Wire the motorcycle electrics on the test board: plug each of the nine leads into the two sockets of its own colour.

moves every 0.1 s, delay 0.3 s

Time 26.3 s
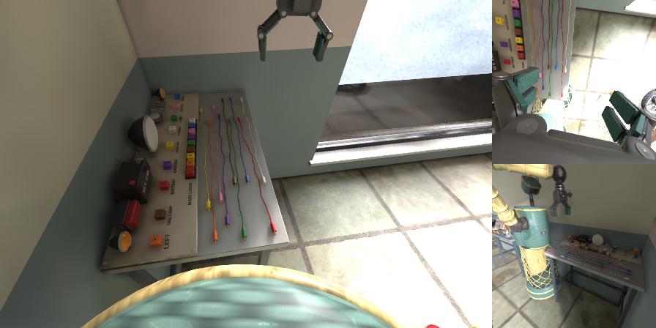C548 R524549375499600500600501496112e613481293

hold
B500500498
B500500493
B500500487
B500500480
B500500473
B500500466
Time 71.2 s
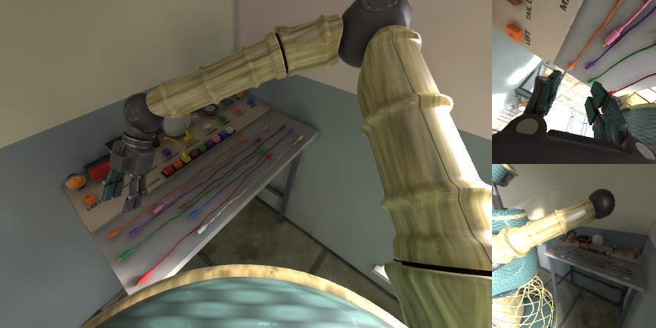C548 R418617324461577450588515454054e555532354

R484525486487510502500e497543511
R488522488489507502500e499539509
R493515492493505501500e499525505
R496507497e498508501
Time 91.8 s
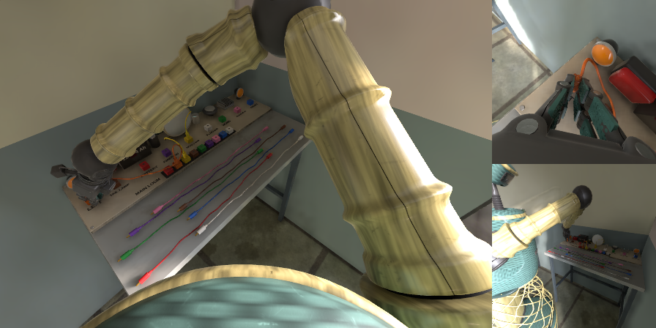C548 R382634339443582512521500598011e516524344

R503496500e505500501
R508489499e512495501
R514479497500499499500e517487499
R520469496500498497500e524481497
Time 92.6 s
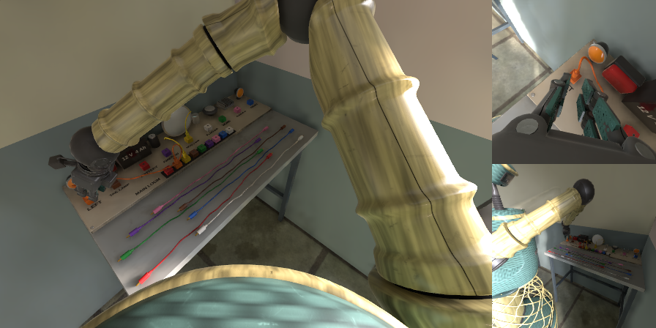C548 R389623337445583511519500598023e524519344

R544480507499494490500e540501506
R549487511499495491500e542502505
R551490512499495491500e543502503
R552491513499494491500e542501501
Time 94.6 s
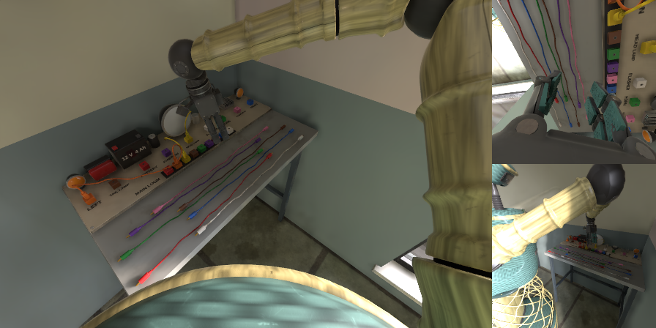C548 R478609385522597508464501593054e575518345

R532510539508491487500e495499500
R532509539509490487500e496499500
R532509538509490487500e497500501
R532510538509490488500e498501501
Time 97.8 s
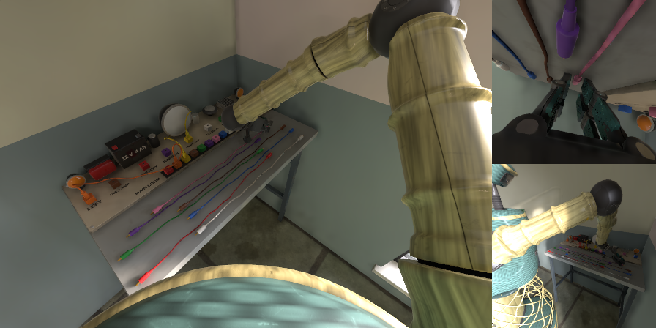C548 R521639433555557561426500567014e567527351

hold
R500495501498502502500
R500487501497504504500
R498475501497507507500e513492495
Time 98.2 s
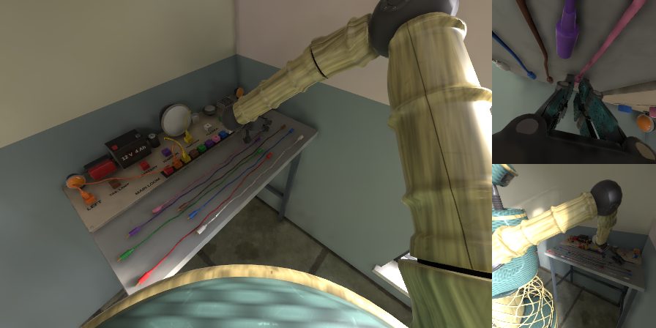C548 R521639433555557561426500567011e567527351

R496467501496510510500e516491494
R494464503495512512500e516490493
R493464503494513513500e513492494
R492463502495513513500e512494495
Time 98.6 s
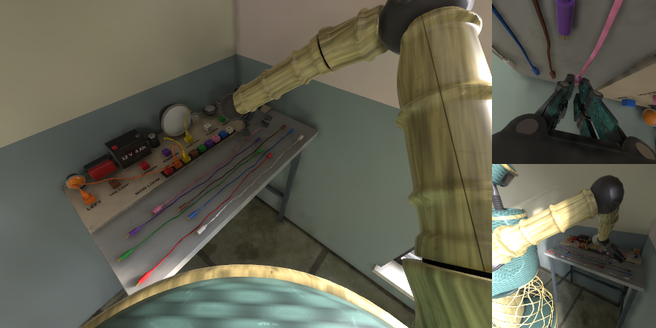C548 R520632433555564554431497573011e570525350

R492463502496513513500
R491466501496513514500
R490470499496513514500e510498497
R487480495496513514500
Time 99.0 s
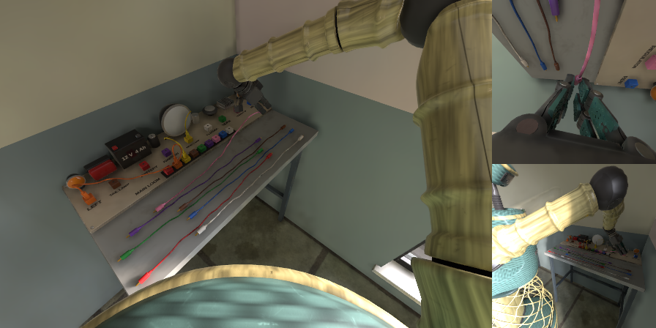C548 R517616434550578539448491585011e577522347

R483489491497512514500
R480495488498512514500
R479497486498513515500
R480499486498513515500e512508501
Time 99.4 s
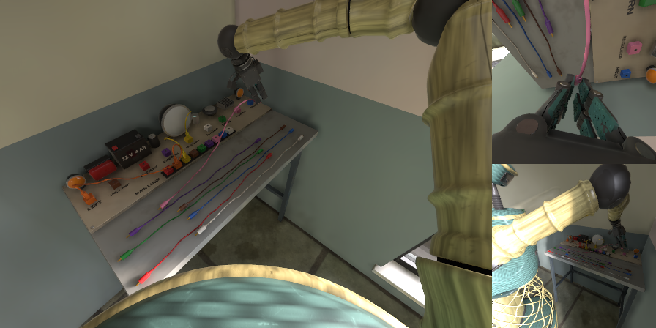C548 R512605433538589525469487594011e580521346

R480500486498512515500e513509501
R480501485499512515500e513507500
R480500484499513514500e514506499
R479500484500513515500
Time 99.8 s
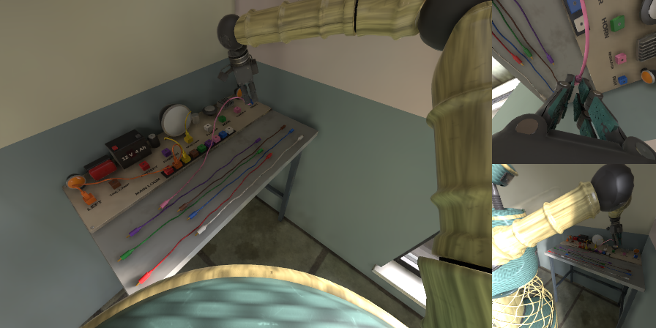C548 R503603427521596517490485598011e584522346

R479501484500512515500
R480500484501512515500
R480500483501512515500
R480501483501512515500e517505496
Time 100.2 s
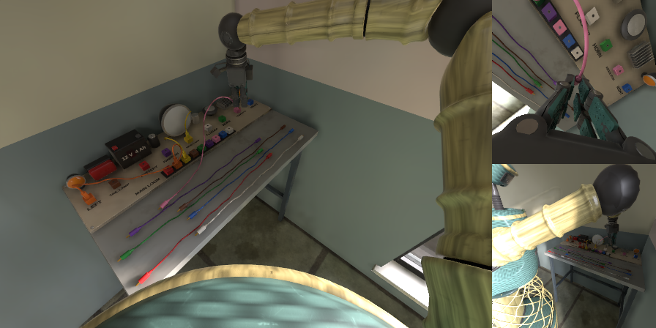C548 R494603420502599514513485598011e589525345

R480501483502513515500e516504496
R480502483502513515500e516502495
R481503483503512515500e513500495
R483510487503512514500e510502497
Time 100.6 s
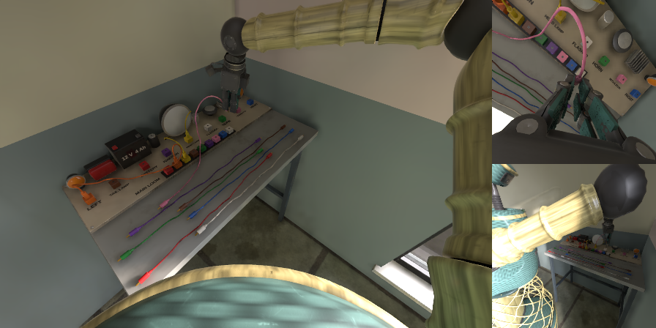C548 R485603413484597518534489593011e596525344

R486518492503512513500e508505499
R489527498504512513500e507508501
R492533501504511512500e503510504
R495530501503508509500e501510504
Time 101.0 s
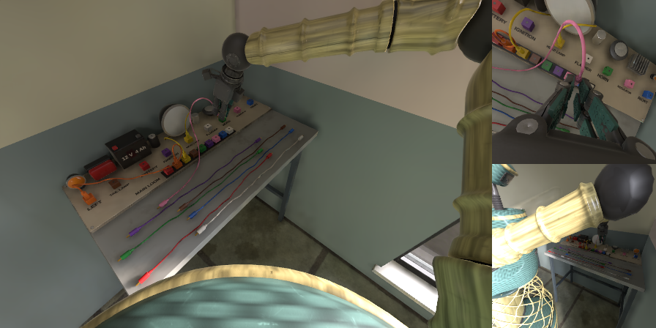C548 R477606407469592525551493586011e601526342

R496523501503506507500e500509504
R498512501
hold
hold
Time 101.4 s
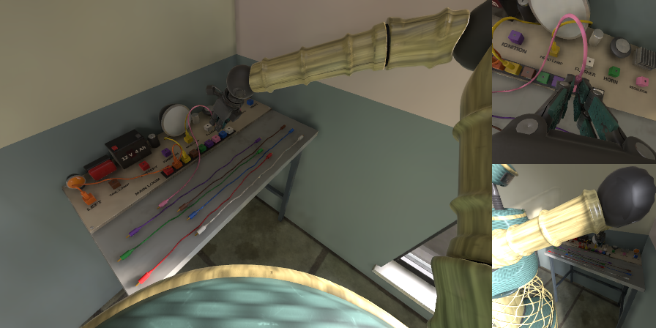C548 R473619407458583536566500575011e602529343

hold
R500507500
R500515500501500500500
R501519500
R501520499
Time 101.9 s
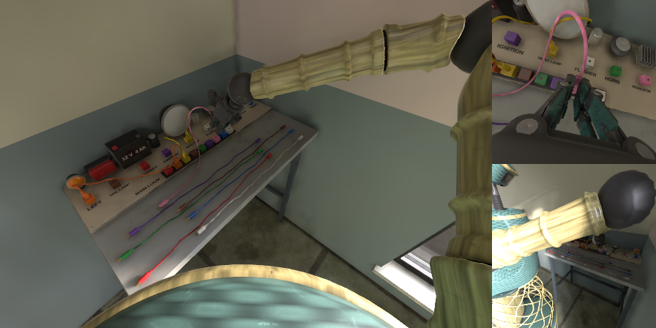C548 R473621407457582538567500574011e602531343

R501517499500501501500e501511504
R500512500e502509503
R500508500500500500500e500505502
R500506500e498503502
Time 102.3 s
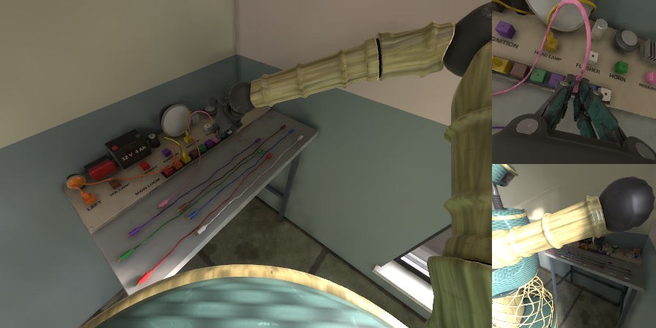C548 R474628407457582539567500574011e601534345

Re499502501
hold
hold
hold
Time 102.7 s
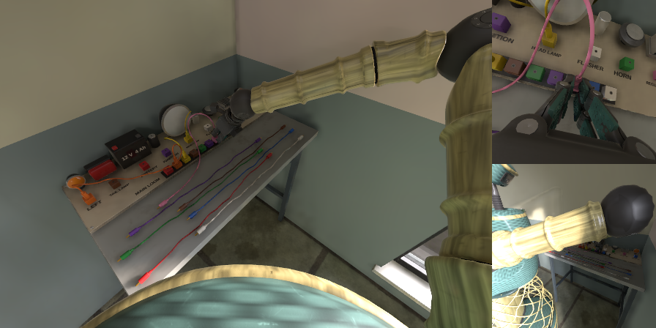C548 R474633407457581539568500574011e601537346

R500504500499500499500
R500508500499500498500
R500510500499500498500
R500510500498500498500
hold
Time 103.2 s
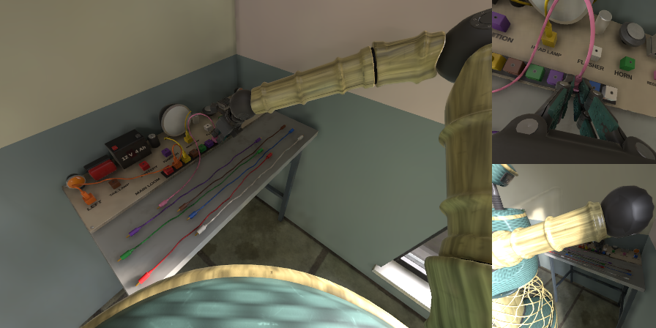C548 R474633408457581539567500574011e601537347

hold
R500505500499500499500
R500501500500500500500
R500500500
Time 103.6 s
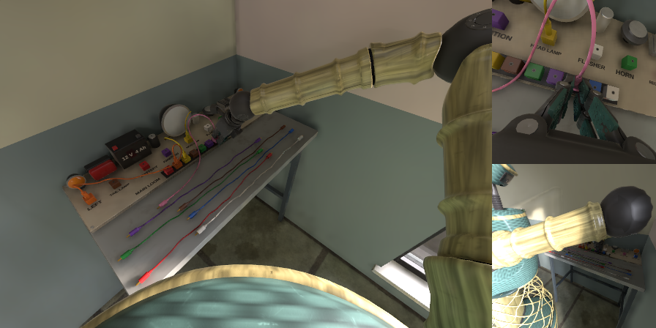C548 R473634408457582539567500574011e600537347

hold
hold
R499499500501500500512
hold
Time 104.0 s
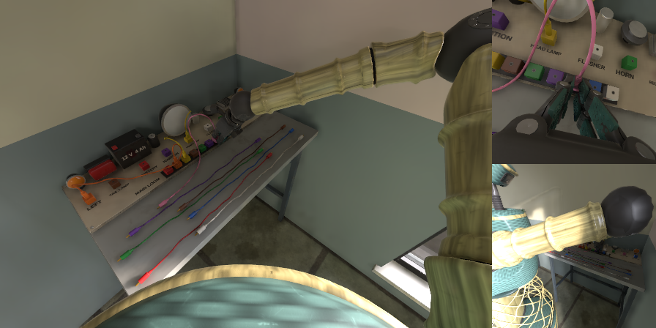C548 R474634407457582539567500574011e601537347

R500500500500500500500
hold
R502496498e506500498
R506488494e509497495
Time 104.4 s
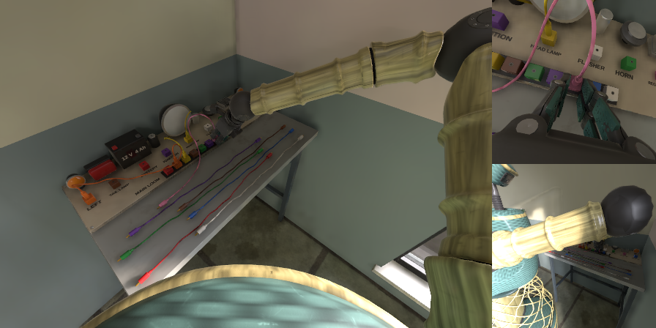C548 R473634408457581540567500574023e600537347

R511478489499501499500
R515468485498503497500
R517461481495506495500e510469481
R517459479493509493500e506468481
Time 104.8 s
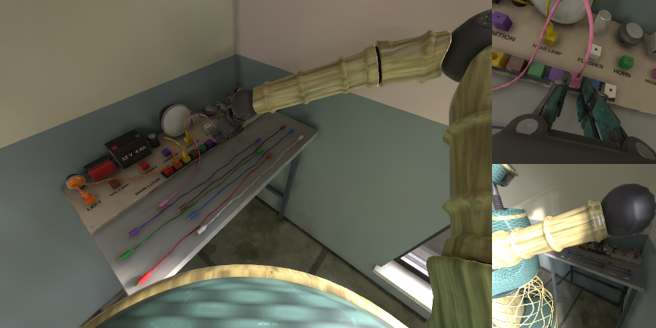C548 R476631406457582539568500574023e603536345

R511466477491511492531
R501478477490512491500
R490490477489513491500
R483498478488513491500
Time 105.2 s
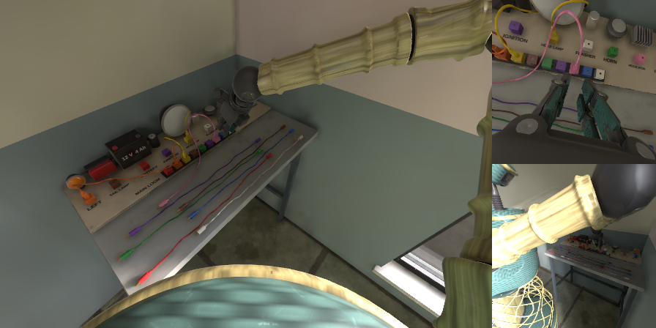C548 R483614397468587537575500566023e607524338

R481502478487513492500e462491509
R480503478487514493500e464496510
R481503479487514493500e465498509
R481503478487513494500e467500509
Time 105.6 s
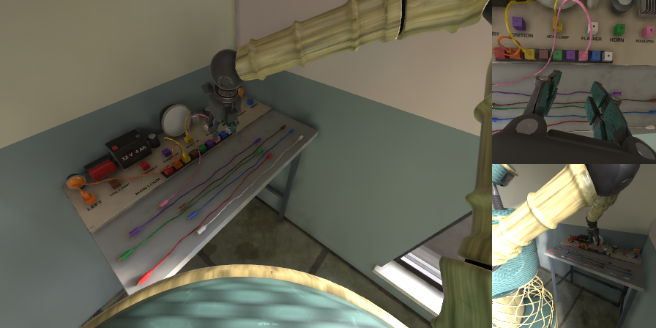C548 R479610389483595528585500553054e596513336

R480503479486513495500e471503509
R481504480486513496500e473506509
R481505480486513496500e476509509
R482503481486513497500e480511510
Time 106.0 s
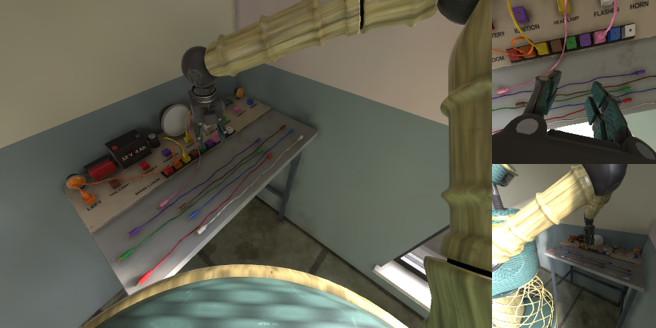C548 R470612378498600508595500532054e581512340

R482503481486513498500e484513510
R482504481486513499500e486514510
R482504481486513500500e489516510
R482504482486513500500e492517510
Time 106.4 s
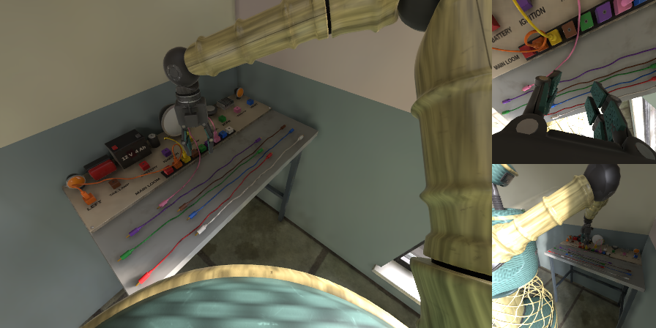C548 R462613369502599486599500512054e570515344

R483505482486513501500
R483505482485513502500
R484505482486513502500
R484505482486513503500
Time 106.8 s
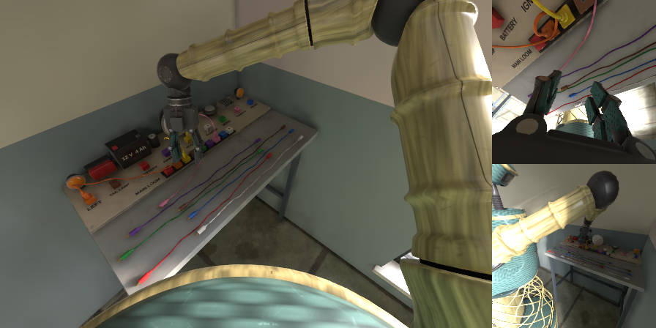C548 R454615361498594465600500492054e565521349

R484505482486514504500e509525510
R485505483486514505500e512528510
R486507483487513506500e512528509
R486509482487513506500e514528508
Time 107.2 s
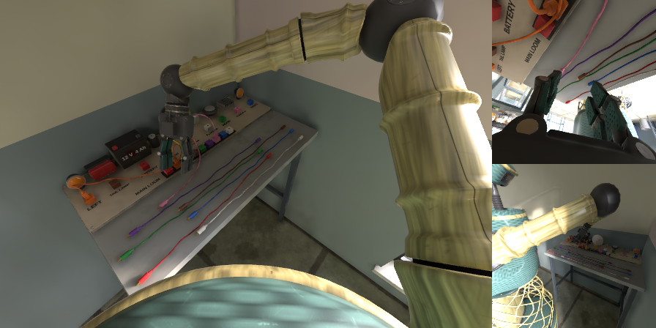C548 R446617353486584448596499473054e564529353

R485514481488513506500e515531508
R486522481488513507500
R488525483490511507500
R491522487493508506500
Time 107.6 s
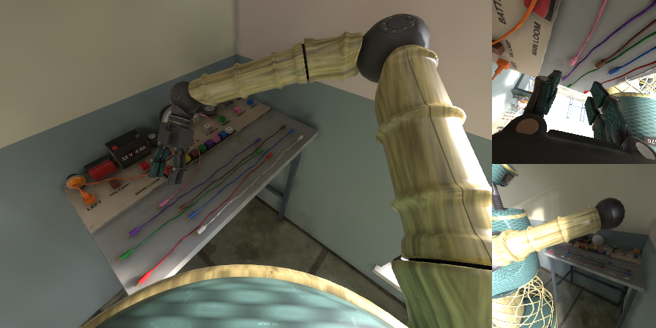C548 R440621345468571437589499454054e569541356

R494515491495505504500
R497507496498503502500
hold
hold
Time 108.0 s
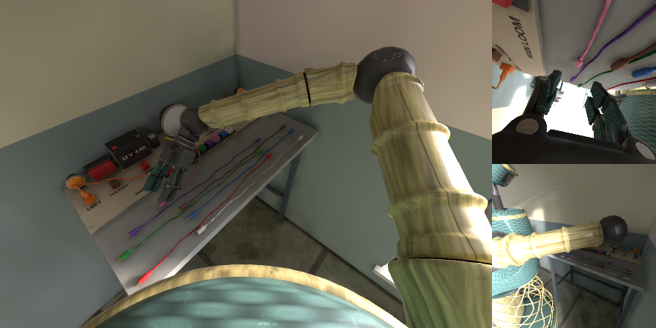C548 R435630339453558434581500442054e574555359

R499506501500500500467
R498512502
R497514502e497509502
R497512502500501500500e497510502
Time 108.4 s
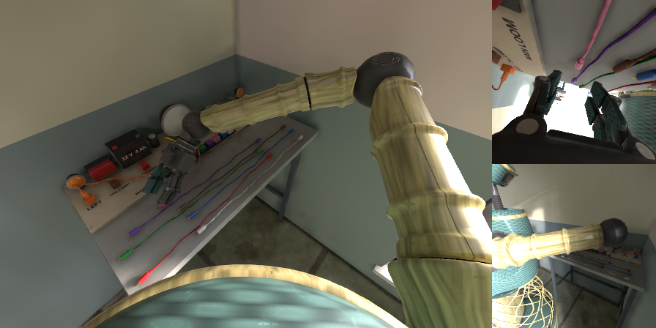C548 R434631339451557434580500440054e575558360

R497510502e496509502
R497507503e496503501
R497505502e496503501
R499503500e498504501
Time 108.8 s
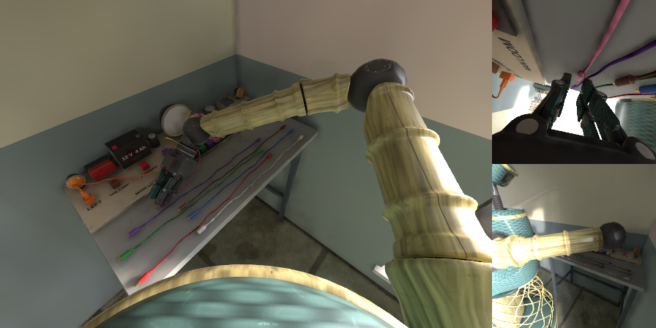C548 R433637340451557434580500440021e573561361

R500502500
hold
hold
R500502500500500499479
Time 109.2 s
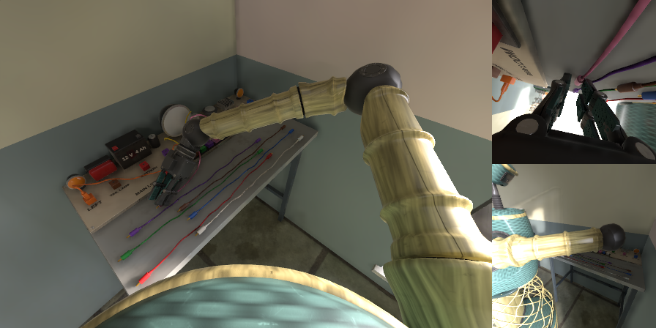C548 R432639340450557434580500440021e572564361

hold
hold
hold
hold
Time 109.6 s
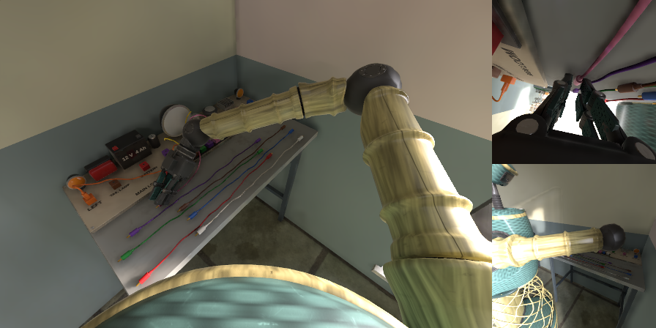C548 R432639340450557434580500440012e572564361

hold
R500494499502498498500
R499486500504496497500
R498476504507493496500
R498469509509490495500e480464494
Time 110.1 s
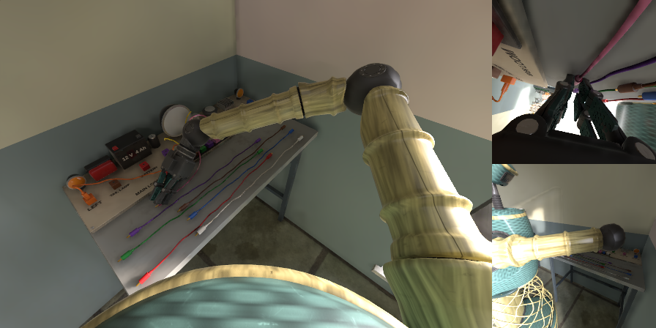C548 R432639340450557434580500440011e572564361

R498464515511488494500e476461492
R498463517512487493500e474460490
R498462519512487493500
R498464519513487494500
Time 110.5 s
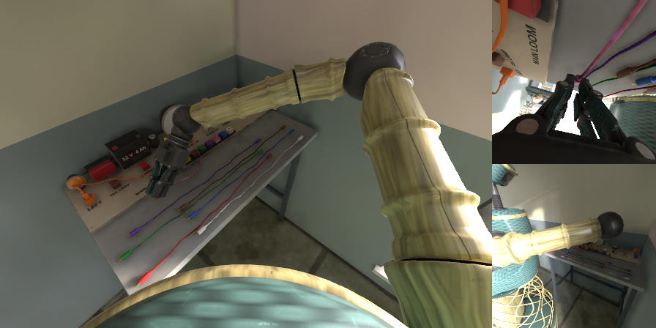C548 R432630342460566436585500448011e566551360

R501467521513487496500
R504471524513487496500e484473488
R511480530513487496500e490481491
R517488537513488497500e497486494
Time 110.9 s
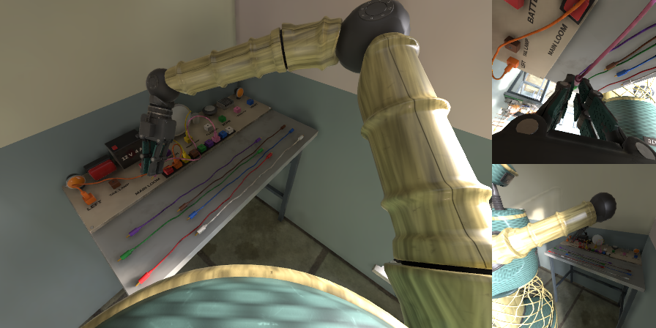C548 R431613350479580443594500465011e555533354

R521494541512488498500e501491496
R524498544512488499500e505494497
R525500544512489499500e508494497
R526499545512489500500e510494497
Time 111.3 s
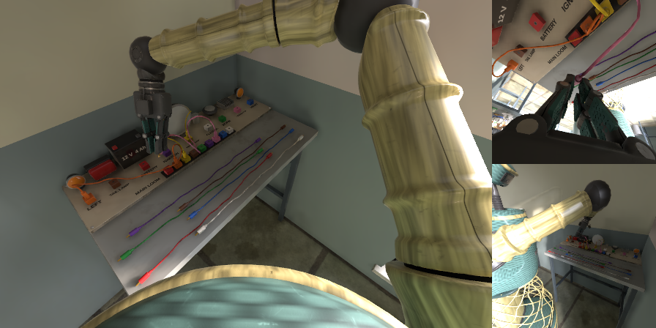C548 R435604361492589456598500482011e551524351

R526499544512489500500e512496498
R527500544513489501500e514498499
R527501544513488501500e517499499
R527500544512488502500e518500499
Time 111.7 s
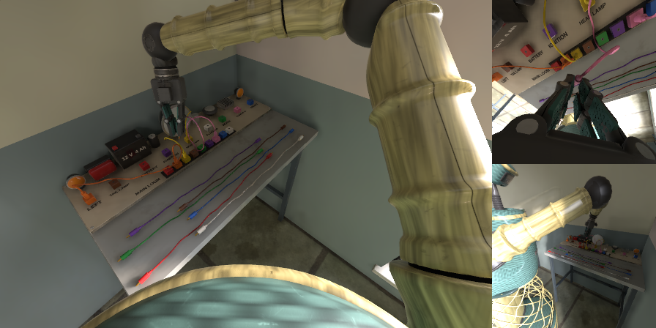C548 R447603382500596473600500501011e554522349

R527500545512489503500e520501500
R528501545512489503500e523504500
R529502545512489503500e525507501
R529502544512489504500e526508501
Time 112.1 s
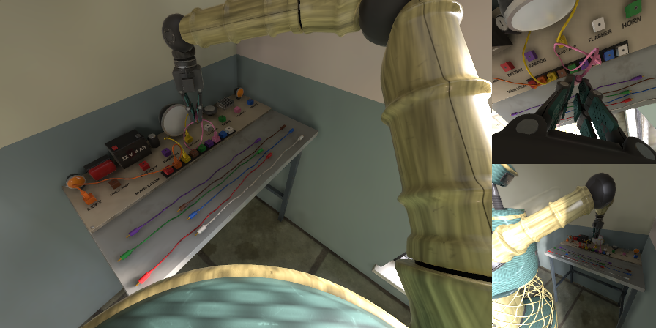C548 R459603402502600491598500518011e561521349

R528501545512489505500e527509501
R529501545512489505500e528512501
R530502546511488506500e528515502
R529503545511488506500e528518502
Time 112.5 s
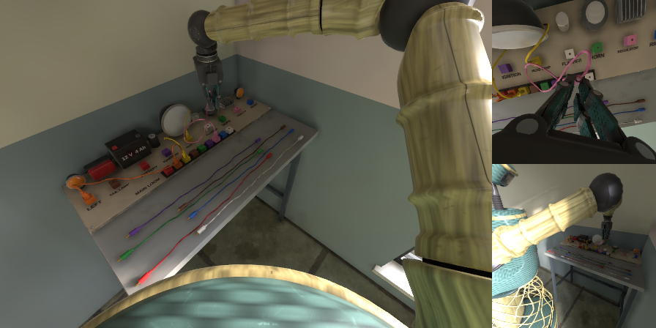C548 R471603421497600509594500534011e571524349

R529502546511489507500e528522503
R528505544510489507500e527525503
R523511538510489508500e526527503
R515519529510489508500e525530503
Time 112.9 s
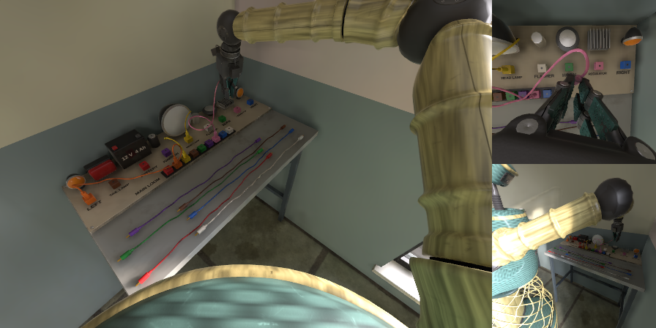C548 R483603439488597522588500548011e582530350

R507528519510489508500e524534503
R500534510509489508500
R497531505507491507500
R497523503505494506500
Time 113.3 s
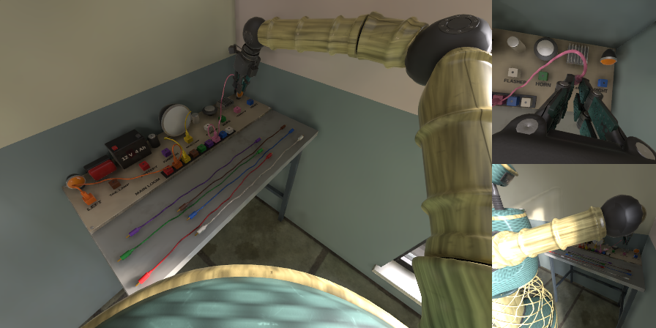C548 R493606456474591532578500562011e593542351

R498513501
R499505499501499501500
hold
hold
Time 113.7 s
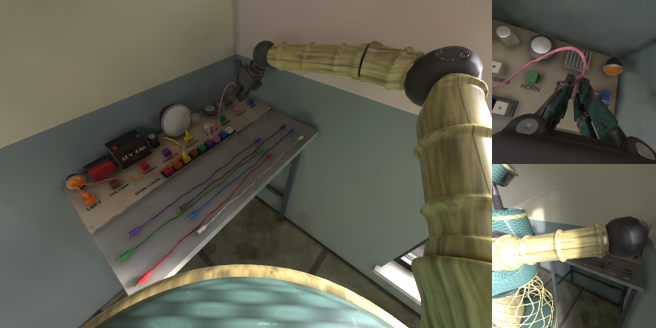C548 R494620461459583538568500573011e599554352

R501507500501500500500
R501515500502500499500
R501520500502500499500e501508501
R500519500502500499500e502511501
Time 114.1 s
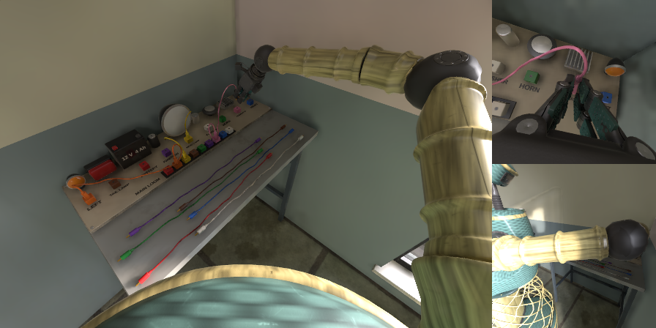C548 R494621461458582539567500574011e600555352

R501517500e501508501
R500512499
R499508499
R500506500
